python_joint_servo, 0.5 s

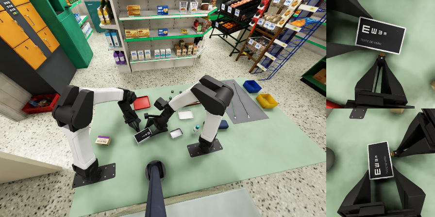R joints 38 10 137 18 49 112, 218 4 847, -25 64 -73, 93 37 1, 60. L joints 33 27 103 63 72 52, 259 69 837, -33 -15 -93, -36 93 -2, 16. Camera -87 -17 1458, 60 -14 -79, -23 -97 0
right.servo_j([0.661, 0.176, 2.387, 0.315, 0.856, 1.948])
right.gripper.move(0.060)
left.servo_j([0.577, 0.464, 1.794, 1.092, 1.261, 0.909])
left.gripper.move(0.016)

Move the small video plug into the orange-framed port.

right.gripper.move(0.050)
left.servo_j([0.590, 0.461, 1.793, 1.097, 1.270, 0.912])
left.gripper.move(0.006)
